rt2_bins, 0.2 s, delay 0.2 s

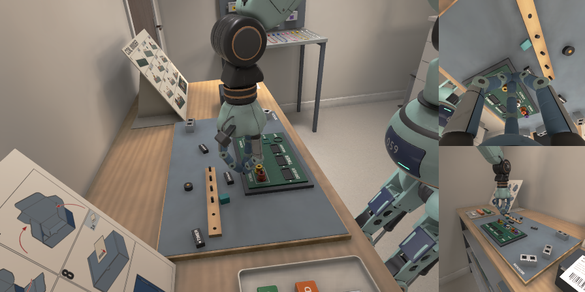R 514 130 79, 1 0 -100, 53 -85 0, 1, tips 0 -9 146, 7 4 146, -7 4 146. Base. Camera 567 591 417, -1 -85 -52, -99 7 -9

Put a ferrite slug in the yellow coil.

0 119 120 126 128 128 136 255 128 128 128 128 128 128 128 128 128 128 128 128
